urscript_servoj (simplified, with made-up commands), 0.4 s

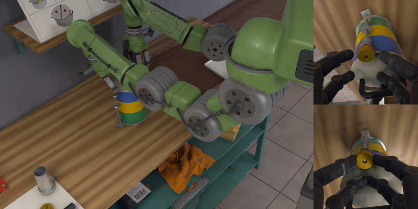R joints -13 28 50 36 125 147 -35, 618 -59 188, 1 8 -100, -98 18 0, 17, tips 19 -18 145, 18 16 146, -18 6 145, -18 -3 146. L joints -7 38 40 31 135 155 -78, 616 55 196, -16 -30 -94, 89 -45 0, 35, tips 18 26 146, 18 -26 147, -18 -25 147, -18 25 146. Torso joints 747. Base. Camera -103 784 997, 45 -59 -67, -83 -56 -6
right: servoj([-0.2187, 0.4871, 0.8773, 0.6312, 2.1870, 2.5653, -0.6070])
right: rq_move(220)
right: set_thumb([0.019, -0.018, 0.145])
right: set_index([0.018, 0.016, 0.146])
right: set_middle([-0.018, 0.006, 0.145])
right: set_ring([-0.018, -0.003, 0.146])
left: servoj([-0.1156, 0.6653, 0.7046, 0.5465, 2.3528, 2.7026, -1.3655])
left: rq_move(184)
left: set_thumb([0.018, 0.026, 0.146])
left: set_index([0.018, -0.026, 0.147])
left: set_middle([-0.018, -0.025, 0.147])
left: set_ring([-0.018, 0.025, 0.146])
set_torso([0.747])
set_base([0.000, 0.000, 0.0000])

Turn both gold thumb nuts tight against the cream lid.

right: servoj([-0.2191, 0.4878, 0.8737, 0.6319, 2.1878, 2.5622, -0.6047])
right: rq_move(250)
right: set_thumb([0.019, 0.013, 0.129])
right: set_index([0.020, -0.028, 0.115])
right: set_middle([-0.018, -0.035, 0.112])
right: set_ring([-0.018, 0.039, 0.110])
left: servoj([-0.1089, 0.5475, 0.6272, 0.8913, 2.4131, 2.6554, -0.8318])
left: set_thumb([0.018, 0.026, 0.147])
